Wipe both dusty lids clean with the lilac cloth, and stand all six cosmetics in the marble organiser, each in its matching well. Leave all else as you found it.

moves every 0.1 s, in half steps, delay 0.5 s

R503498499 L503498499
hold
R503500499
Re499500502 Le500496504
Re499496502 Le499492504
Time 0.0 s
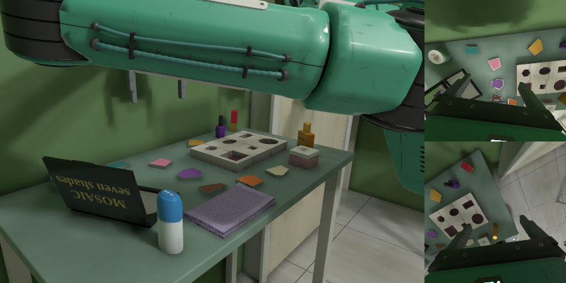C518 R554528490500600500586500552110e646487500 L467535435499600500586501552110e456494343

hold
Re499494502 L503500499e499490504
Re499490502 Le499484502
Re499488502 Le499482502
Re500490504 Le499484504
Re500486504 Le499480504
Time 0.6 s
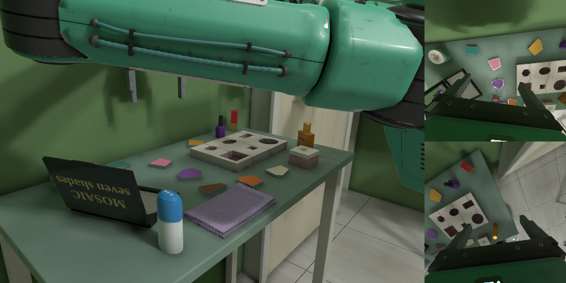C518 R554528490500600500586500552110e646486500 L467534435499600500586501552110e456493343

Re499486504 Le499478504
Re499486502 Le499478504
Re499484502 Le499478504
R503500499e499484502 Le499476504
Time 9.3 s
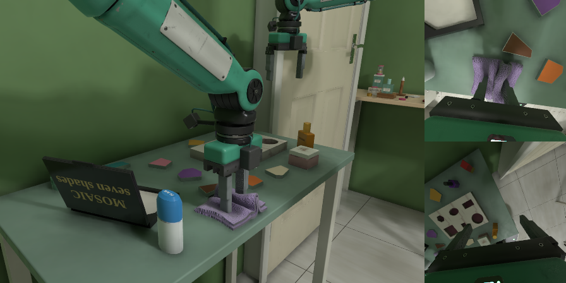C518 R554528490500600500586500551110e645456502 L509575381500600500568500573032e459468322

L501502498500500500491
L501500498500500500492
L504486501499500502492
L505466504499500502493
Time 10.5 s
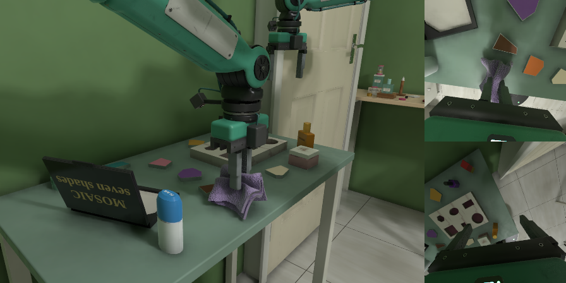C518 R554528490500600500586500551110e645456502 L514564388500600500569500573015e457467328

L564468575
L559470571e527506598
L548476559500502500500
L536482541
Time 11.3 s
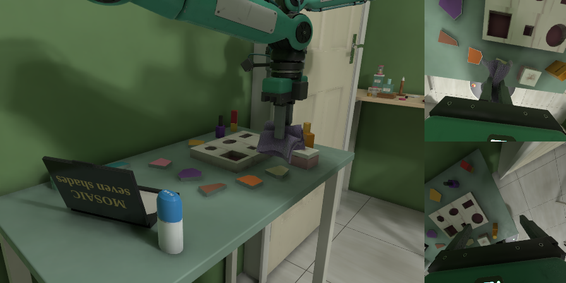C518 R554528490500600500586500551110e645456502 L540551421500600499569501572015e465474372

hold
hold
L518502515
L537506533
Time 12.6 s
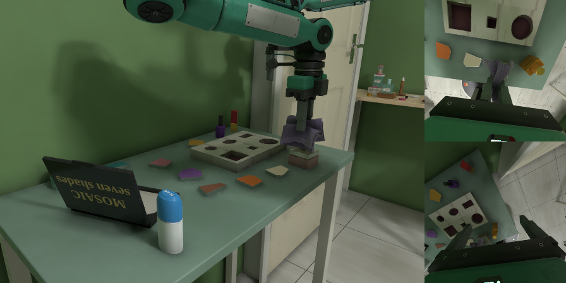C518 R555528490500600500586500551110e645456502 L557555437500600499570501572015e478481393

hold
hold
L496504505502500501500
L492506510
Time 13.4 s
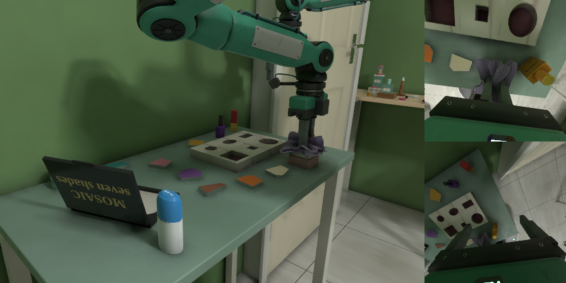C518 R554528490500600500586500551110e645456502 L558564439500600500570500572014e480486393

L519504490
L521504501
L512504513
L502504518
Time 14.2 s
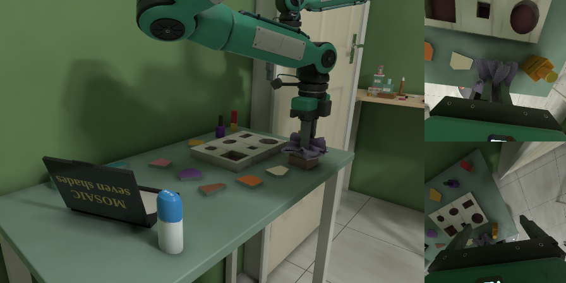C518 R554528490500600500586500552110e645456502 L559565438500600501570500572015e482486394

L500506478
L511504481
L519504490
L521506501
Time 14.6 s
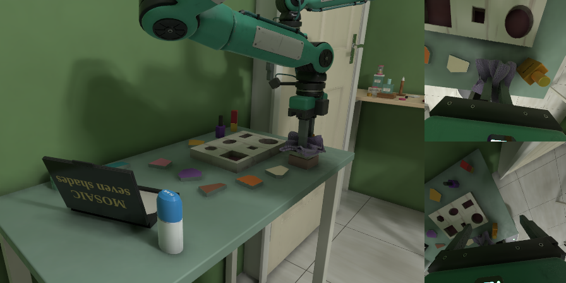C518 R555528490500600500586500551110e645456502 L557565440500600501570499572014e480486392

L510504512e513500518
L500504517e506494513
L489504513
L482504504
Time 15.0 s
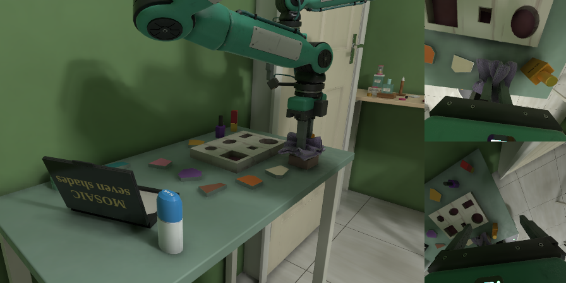C518 R554528490500600500586500551110e645456502 L558565437500600501570499572015e480487392

L482504491
L488504481
L500506478
L509504482
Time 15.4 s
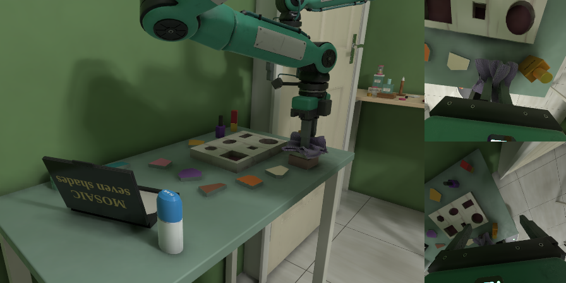C518 R555528490500600500586500552110e645456502 L559565440500600500570500572015e481486394

L511504493
L507504505
L504504508
hold
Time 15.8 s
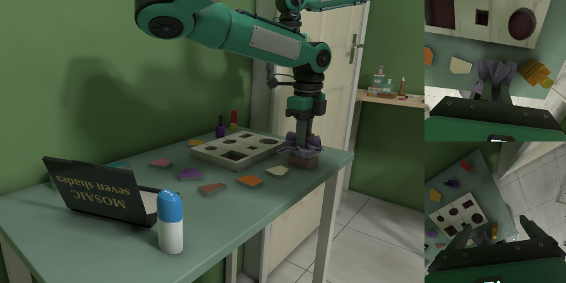C518 R554528490500600500586500551110e645456502 L556565438500600501570499572014e479486392

hold
hold
L486486497
L468470494499500502500
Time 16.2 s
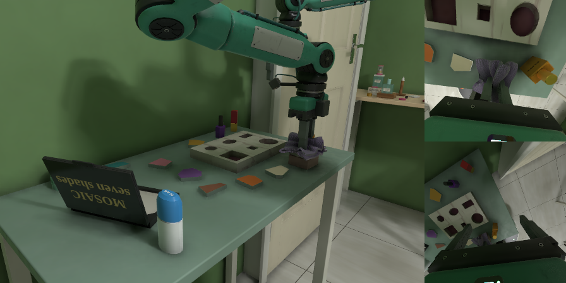C518 R554528490500600500586500551110e645456502 L558565438500600500570500572015e480486393

L438472489500500504500
L409480487502500507500e453460450
L395484484502500507500e450456440
L390484484502500507500e452458435
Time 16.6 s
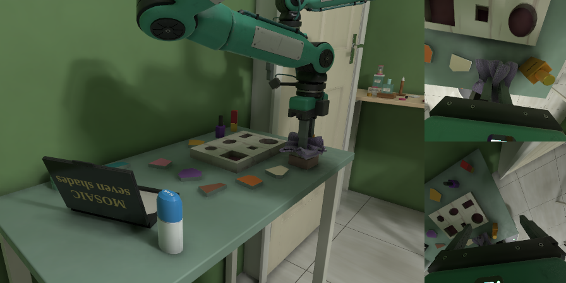C518 R554528490500600500586500551110e645456502 L557564438500600501570500572014e480485392

L390486486502500507500e457462433
L390486486502500507500e463464433
L390486484502500507500e469464435
L392484485501500509500
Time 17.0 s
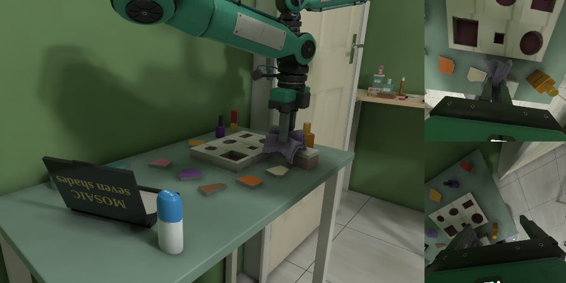C518 R554528490500600500586500551110e646456502 L539559436496600501570502572014e470477382

L392484487501500509500
L392486487502500507500
L390486484502500507500e485472443
L390484484501500509500e489472451
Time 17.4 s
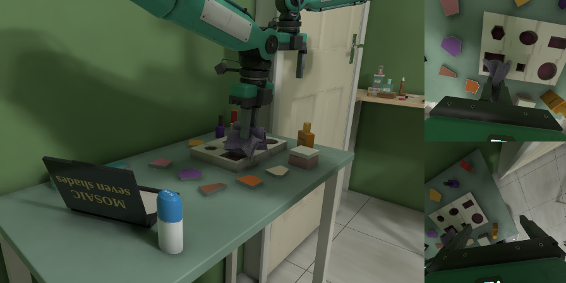C518 R554528490500600500586500551110e646456502 L514556433492600503570504572014e461469366

L392484487501500509500e492478454
L392486487502500507500e495482457
L392486487504500508500e496482464
L394484486503500510500
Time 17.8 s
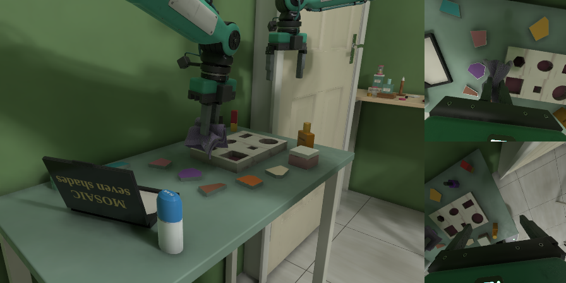C518 R554528490500600500586500551110e646456502 L490553430487599504569507572014e457463352

L398484487501500509500
L406486488502498507500
L429490490
L453492493500500504500
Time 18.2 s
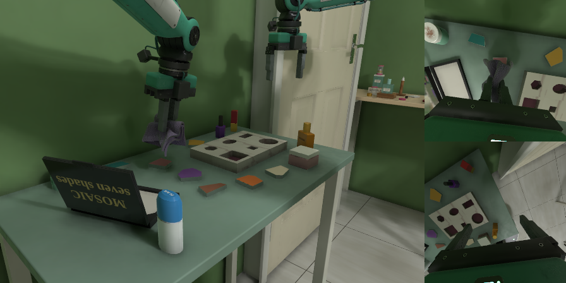C518 R554528490500600500586500551110e645456502 L466550427482598505569509572014e455458341

L480492497
L496494499
L503498499499500502500
L503498499
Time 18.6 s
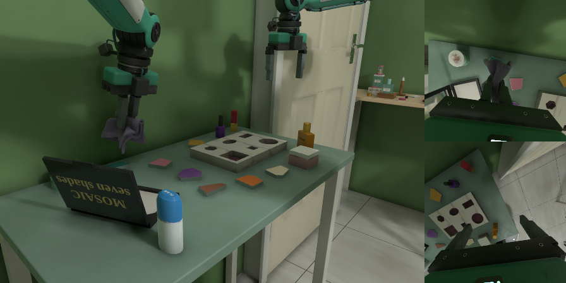C518 R554528490500600500586500551110e646456502 L445548424478597506568511573014e455456335

hold
hold
hold
hold
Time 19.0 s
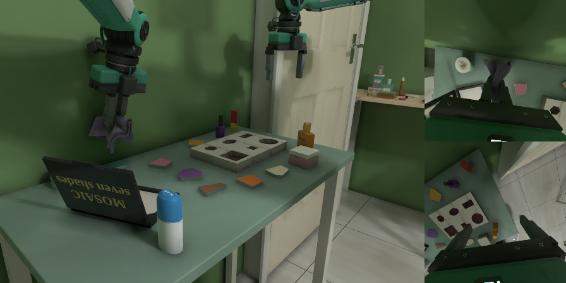C518 R554528490500600500586500551110e646456502 L442547424477597506568512572014e455456335

hold
L486500486
L465502468
L446504452e502494467
L434506443e503492465
L429508439e504496467
L433512440e504502474
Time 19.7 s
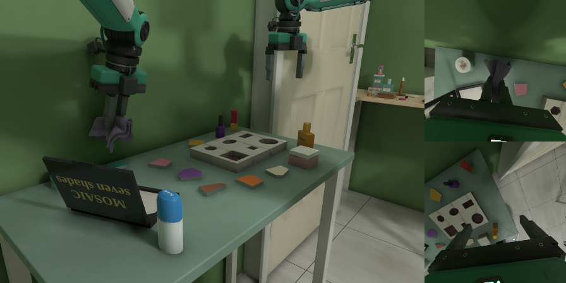C518 R554528490500600500586500551110e646456502 L442547424477597506568512572014e455456334

L452524456e502506488
L471538474e500512504
L489542489
L499540497499500502500
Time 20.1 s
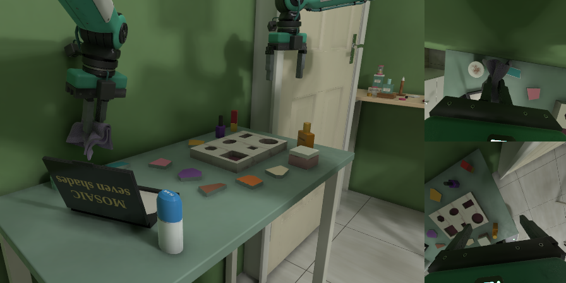C518 R554528490500600500586500552110e646456502 L429549413477597506568512572014e456455325

L503530499
L503522497
L503510499
hold
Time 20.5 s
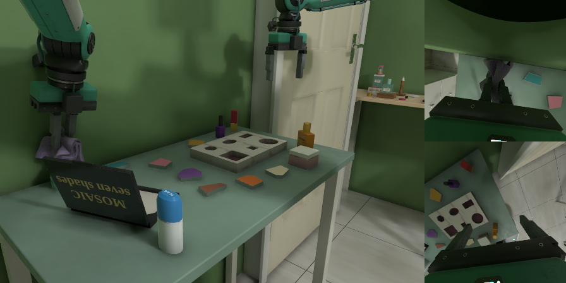C518 R554528490500600500586500551110e646456502 L419556405477597506568512572014e456457324

hold
L498504506
L495506509
L494504500
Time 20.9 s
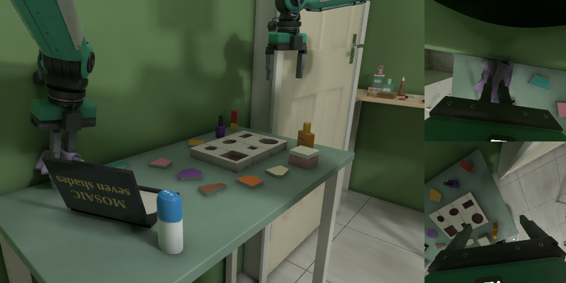C518 R554528490500600500586500551110e646456502 L419562405476597506568512572014e456459326

L494504487
L501506479
L512504479
L521504491
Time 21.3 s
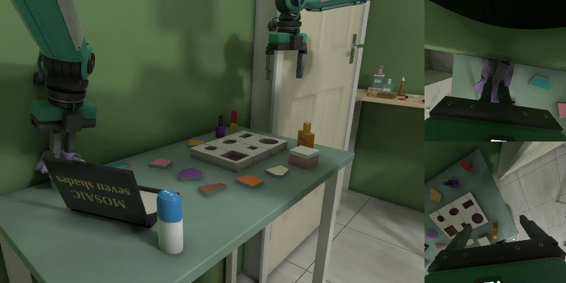C518 R554528490500600500586500552110e645456502 L419562406476597506568512572014e456459327

L522504504
L514504514
L506504519498500499500
L492504514
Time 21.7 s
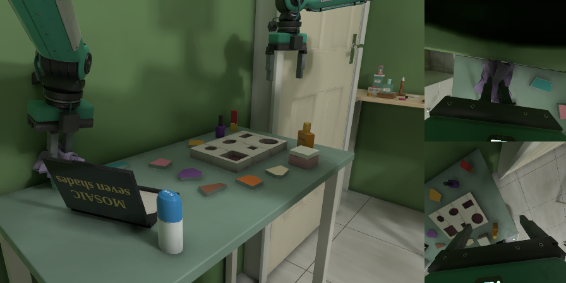C518 R554528490500600500586500551110e645456502 L418562404476597507568512572014e457459325

L483504506
L484504492
L490504481
L502504477
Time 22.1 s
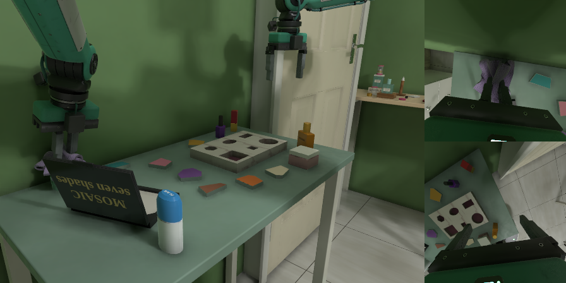C518 R554528490500600500586500552110e645456502 L421562405476597506568512572014e456459326

L514504480
L521504491e499494502
L522504504
L514504514
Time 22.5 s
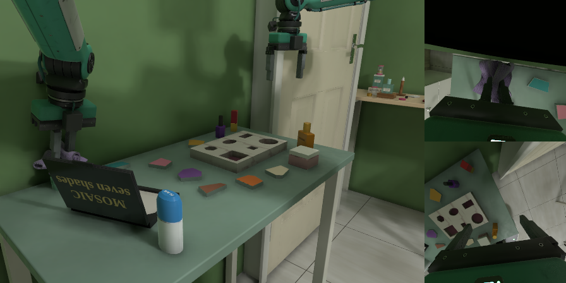C518 R554528490500600500586500551110e645456502 L418562406477597506568512572014e456460327

L504504518
L492504514
L483504504
L484504492
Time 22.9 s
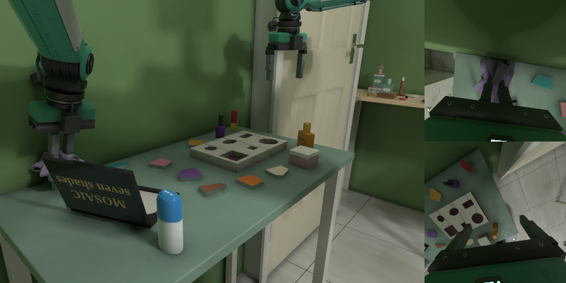C518 R554528490500600500586500551110e645456502 L420562403476597506568512572014e456458325

L492504482
L502504477
L511504481
L513504494
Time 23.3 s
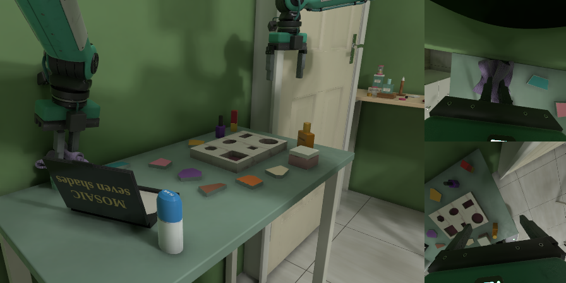C518 R554528490500600500586500552110e645456502 L420562407477597506568512572014e456459328

L511504506
L507504509
hold
hold
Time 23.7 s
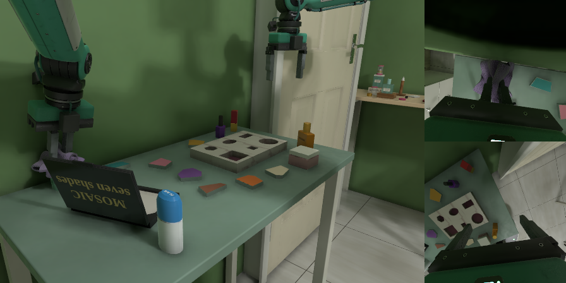C518 R554528490500600500586500551110e645456502 L418562404476597506568512572014e456459325

hold
L509482499
L514458497
L521440495501500498500
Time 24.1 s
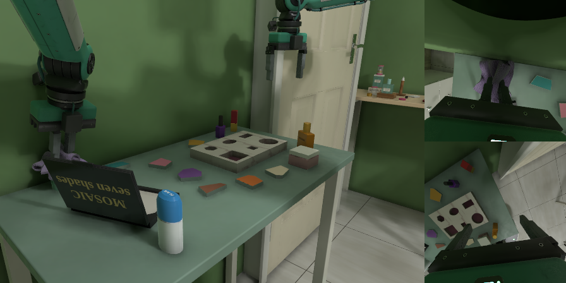C518 R554528490500600500586500552110e645456502 L419562405476597505568513572014e456459326

L533436491499500497500
L565464482498500495500
L595494476496498492500
L609510471496498492500e504492478
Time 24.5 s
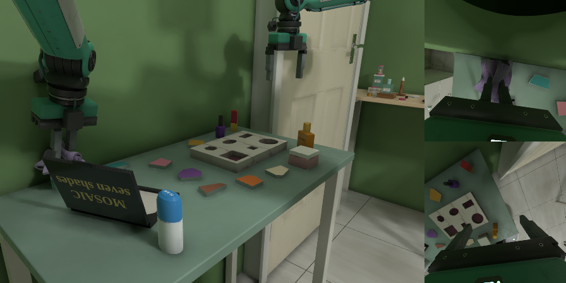C518 R554528490500600500586500551110e645456502 L421559405477597506568512572014e456457324

L612512469497500490500
L612512469497500490500
L614512470497500490500
L612510469497498490500
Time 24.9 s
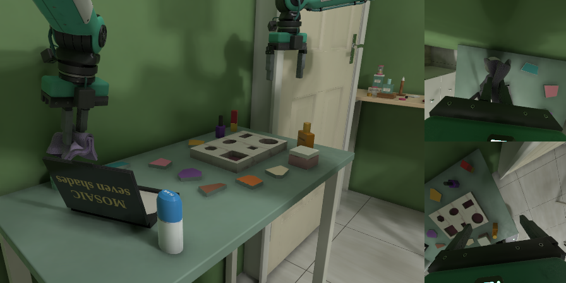C518 R554528490500600500586500551110e646456502 L434551401480598505568510572014e458454316

L610512469497498490500
L611512471498500493500
L611512471498500493500
L612512469497498490500
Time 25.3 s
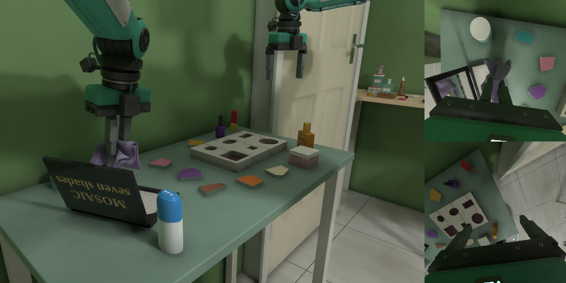C518 R554528490500600500586500551110e646456502 L458554395486599503569507572014e459454312

L610510469497498490500e496512522
L605510471496500492500
L595510476498500493500
L569516481
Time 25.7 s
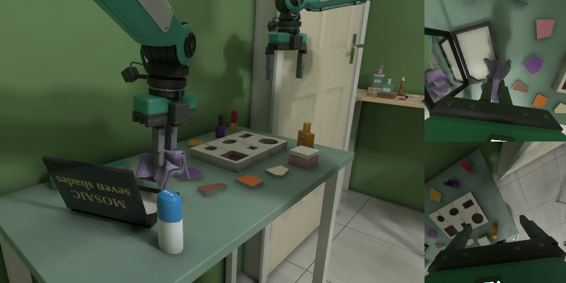C518 R554528490500600500586500551110e645456502 L481557389492600502569504573014e459456311

L538520489500500496500
L517514496
hold
L503498499
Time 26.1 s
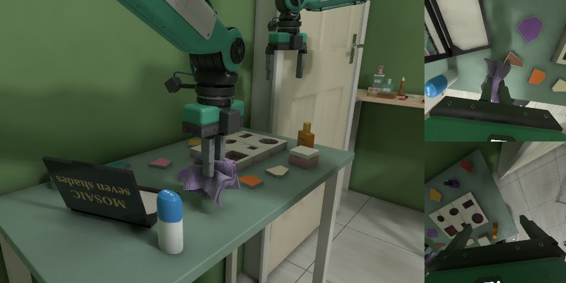C518 R554528490500600500586500551110e645456502 L504560383498600500568501573014e459460316

hold
hold
L501516498
L501536498
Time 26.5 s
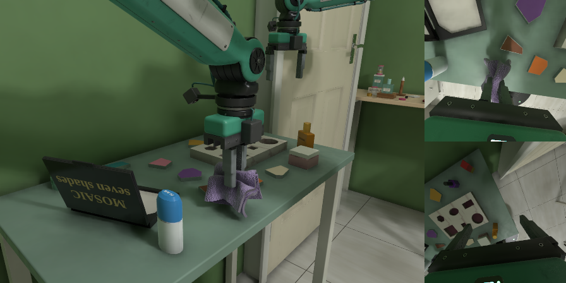C518 R554528490500600500586500552110e645456502 L509563381500600500568500573014e458463318

L502542501
L502538501
L503530499
L503522497
L503510499
hold
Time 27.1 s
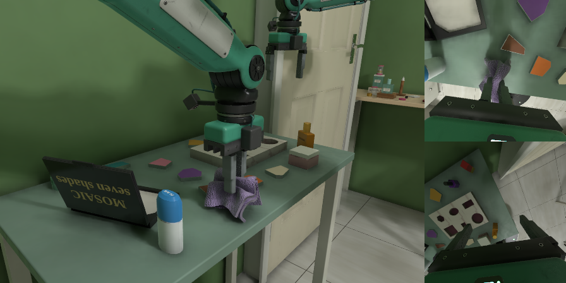C518 R554528490500600500586500551110e645456502 L509569381500600500568500573014e459466320

hold
L501506498500500500540
L501506498500500500540
L501506498500500500540
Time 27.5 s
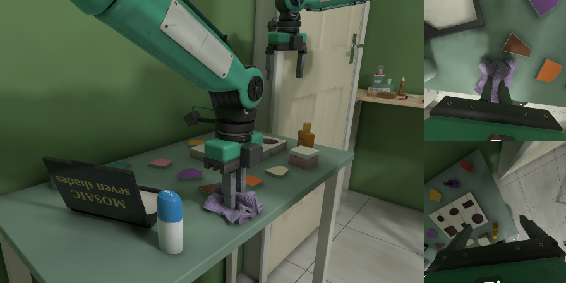C518 R554528490500600500586500551110e645456502 L509574381500600500568500573014e459468322

L501506496500500500540
L501506496500500500540
L501506496500500500526
hold
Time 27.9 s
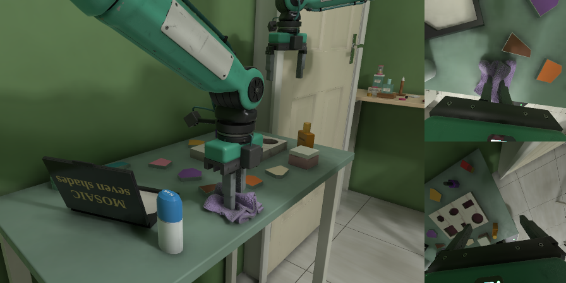C518 R554528490500600500586500551110e645456502 L509575381500600500568500573032e459468322

hold
hold
R518498509 L494486498e496484499
R540500519 L485466501e496472483
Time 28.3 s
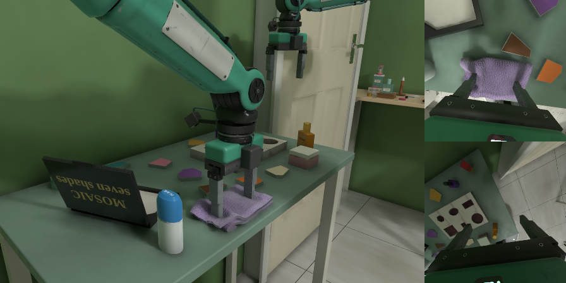C518 R554528490500600500586500551110e645456502 L509575381499600500568501573100e459469322

R561502531 L457460512504500501500e500468472
R575502539 L431462519505500504500
R582502544 L414472523505500504500
R586504545 L405480524506500507500
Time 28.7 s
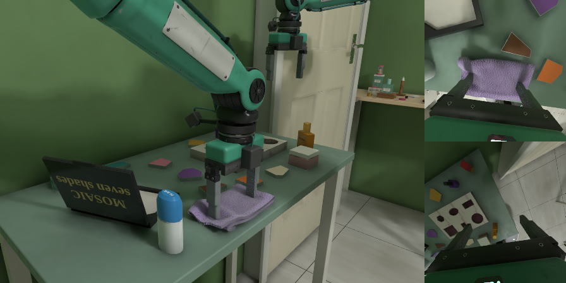C518 R556528491500600500586500552110e647456502 L508574381499600500568501573100e458467322

R586504545 L401484525506500507500
R584504544 L401486525506502507500
R579504540 L403484525506502507500
R569502537 L404484524506500507500
